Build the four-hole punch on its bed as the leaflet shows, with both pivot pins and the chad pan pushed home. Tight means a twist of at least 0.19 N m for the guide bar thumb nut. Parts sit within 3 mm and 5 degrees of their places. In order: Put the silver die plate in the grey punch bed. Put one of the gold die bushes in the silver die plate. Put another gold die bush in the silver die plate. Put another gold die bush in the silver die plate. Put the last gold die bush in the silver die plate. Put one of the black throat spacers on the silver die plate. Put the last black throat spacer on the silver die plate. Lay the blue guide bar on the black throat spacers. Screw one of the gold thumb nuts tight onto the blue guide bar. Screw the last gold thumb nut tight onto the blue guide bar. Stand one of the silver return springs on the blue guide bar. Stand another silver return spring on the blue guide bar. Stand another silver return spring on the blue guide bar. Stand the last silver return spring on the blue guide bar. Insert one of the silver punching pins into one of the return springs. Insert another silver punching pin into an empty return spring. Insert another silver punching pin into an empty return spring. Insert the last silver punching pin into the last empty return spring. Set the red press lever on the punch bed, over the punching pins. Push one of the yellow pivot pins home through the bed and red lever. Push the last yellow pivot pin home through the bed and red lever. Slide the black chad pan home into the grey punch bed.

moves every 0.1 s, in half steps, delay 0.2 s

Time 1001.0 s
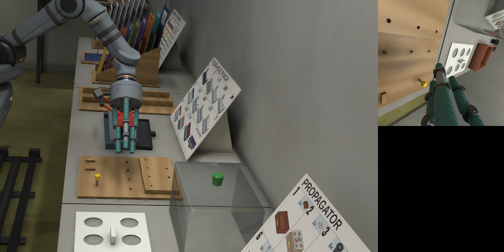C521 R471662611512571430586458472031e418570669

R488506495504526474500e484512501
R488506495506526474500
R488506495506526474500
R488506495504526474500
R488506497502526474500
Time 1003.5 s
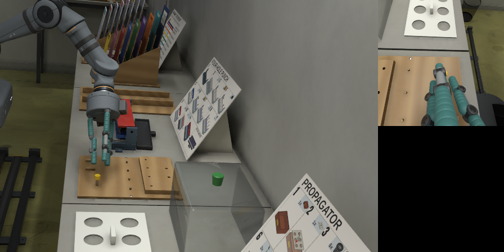C521 R455671605512571430434453441031e402579665

R497514490503514486500e507502492
R497510492
R498502496500502498500
R500500500
hold
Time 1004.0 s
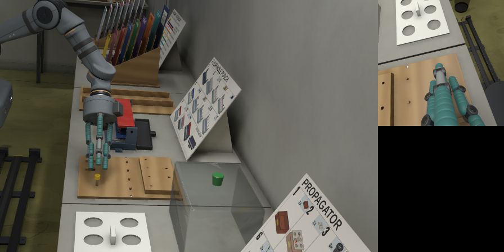C521 R453673603512571431421464450031e403579664

hold
hold
R500500502
hold
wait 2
R501510488
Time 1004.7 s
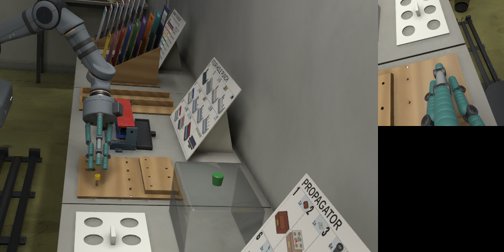C521 R453673603512571430421464450031e403579664

R504520478
R504522476
R503516484
R501508492500500500500
hold
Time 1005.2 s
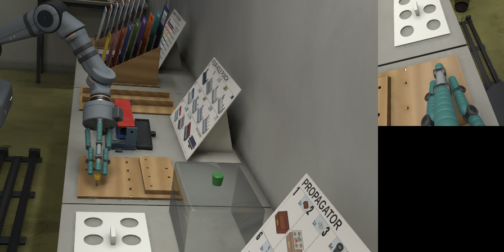C521 R454677599511571430421464450031e405582661

R500500500
R500500500500500500482
hold
R500500500
hold
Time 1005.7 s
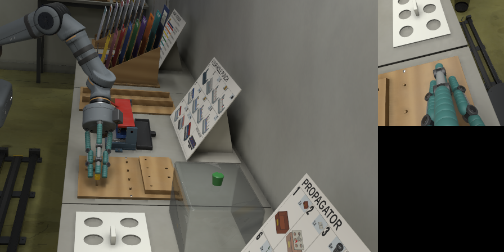C521 R454677598511571430421464450029e405582661

hold
hold
R500500500500500500492
hold
hold
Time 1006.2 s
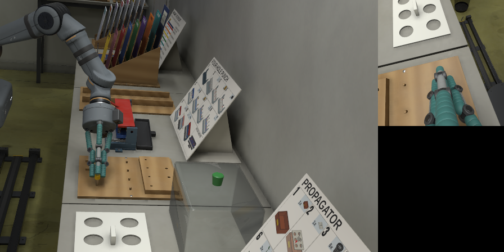C521 R454677598511571430421464451019e405582661

hold
R502478506506500502500
R505462514512500505500
R510470527521504508500
R513492537529506508500
R517504543533504511500
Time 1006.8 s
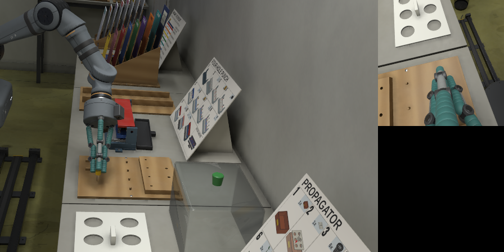C521 R455672601509575435422465449019e406576661

R514504545535504511500
R514504545535506509500
R516504545535504509500
R516504547537504511500
R516504547537504511500
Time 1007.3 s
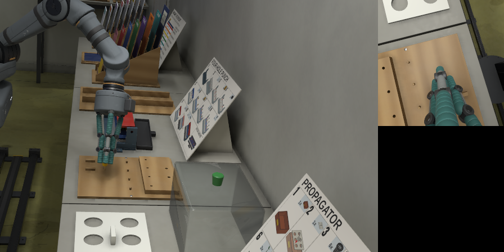C521 R458672612498591460421474444019e414570658

R516504545535506509500
R516504545535506509500
R516502547535504509500
R516502547537504509500
R514502547537506511500
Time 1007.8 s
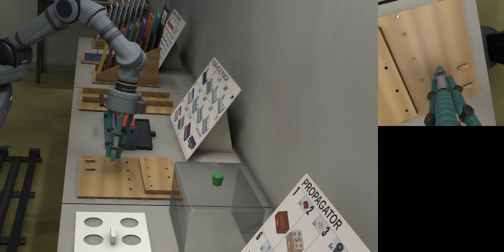C521 R463673625488599491421485441019e424571651

R514502545535506511500
R516504547535504509500
R516502547535504509500
R516500545535506511500
R514500545535506511500
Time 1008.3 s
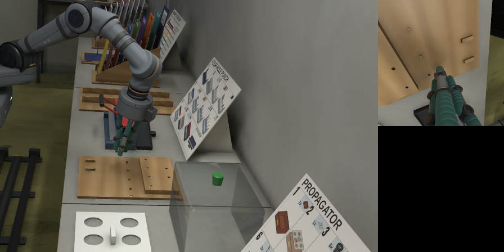C521 R466673636479596520419495441019e433576643

R514500545535506509500
R516500547535506509500
R516500545535506509500
R515500543533506509500
R511498539526504506500
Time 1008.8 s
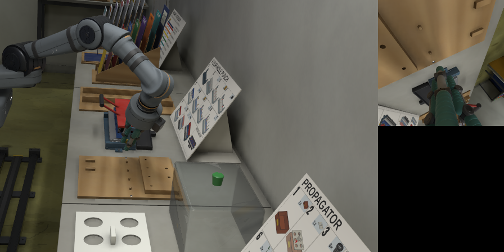C521 R471673650471580553416506446019e445587632

R505498537518502505500
R502500522
R500500506
hold
hold
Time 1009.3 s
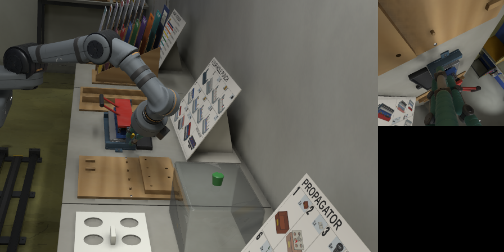C521 R473673659469568566414510449019e449592630

hold
R500502504
R499502508502502498500
R499500510e491506509
R499500508500500500500e495504510
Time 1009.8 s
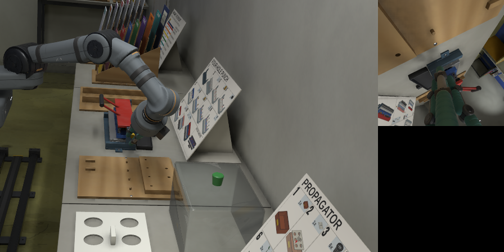C521 R473673660469568567414511450019e449592630

R497500510
R497500510
R497500510
R497500512
R499500510
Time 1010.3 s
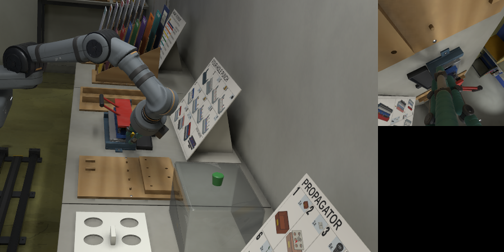C521 R472673662470568567414511450019e448592633

R499500508
R499500508
R497500510
R497498510
R499498510
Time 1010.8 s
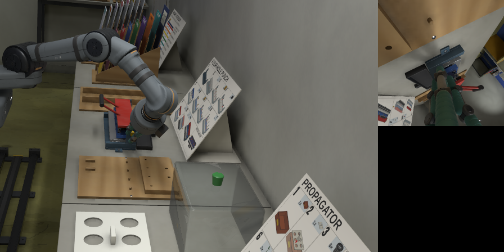C521 R472673665470568567414511450019e447592634

R499500510
R497500510
hold
hold
R500500504500500500510
